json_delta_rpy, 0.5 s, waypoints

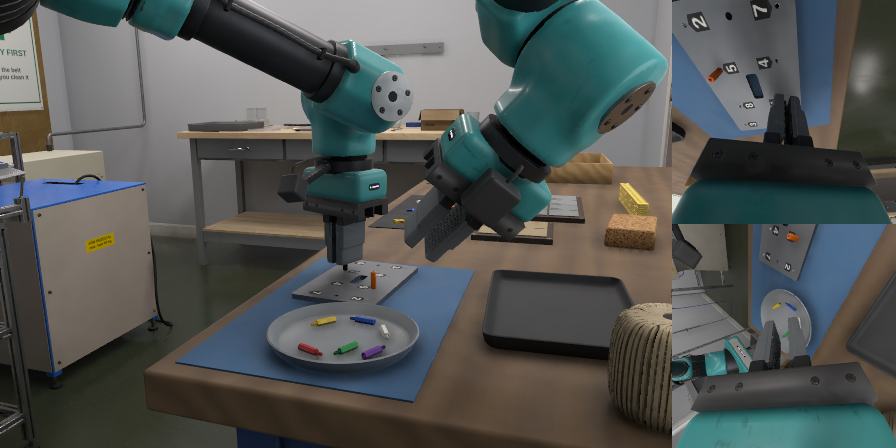R 707 -92 95, -13 67 -73, 57 -55 -61, 14. L 803 76 31, 0 1 -100, 12 99 1, 5. Camera 249 -349 224, 77 60 -22, 62 -79 -2

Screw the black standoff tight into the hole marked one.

{"left": {"position": {"x": 0.1, "y": -0.1, "z": 0.1}, "rotation": {"roll": -0.5, "pitch": -0.2, "yaw": -0.2}, "grip": 0.16}}
